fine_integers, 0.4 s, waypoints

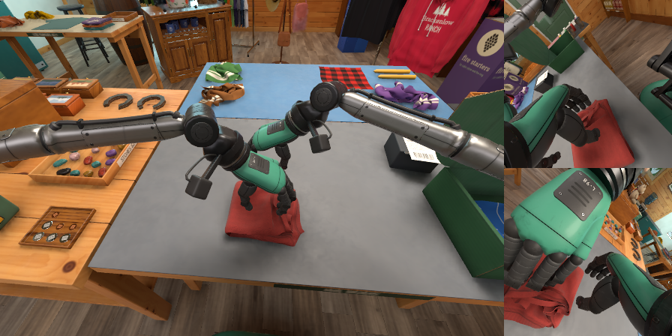R 498 10 121, 5 0 -100, 3 100 0, 50, tips 15 14 124, 21 79 125, 4 79 125, -13 80 122, -28 82 109. L 382 9 122, 1 0 -100, 1 100 0, 50, tips 15 -14 124, 21 -79 125, 4 -79 126, -13 -80 122, -27 -82 109. Base. Head 6 40. Camera 134 8 506, 68 7 -73, 10 -100 -1
49753,1005,12143,465,30912,-18,4978,1478,1440,12434,2087,7932,12525,411,7903,12501,-1258,8025,12151,-2774,8202,10933,38159,904,12236,131,31326,-25,5024,1526,-1388,12389,2096,-7889,12520,391,-7934,12562,-1278,-7959,12188,-2743,-8168,10935,0,0,0,969,7008

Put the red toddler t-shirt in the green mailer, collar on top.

49842,7951,12639,479,30886,2,4983,1466,1417,12429,2087,7922,12523,413,7908,12497,-1266,7973,12135,-2832,8190,10958,37914,7817,12775,15,31417,-18,5057,1527,-1293,12458,2096,-7894,12517,394,-7940,12558,-1275,-7909,12205,-2748,-8172,10944,-1,12,0,966,7009
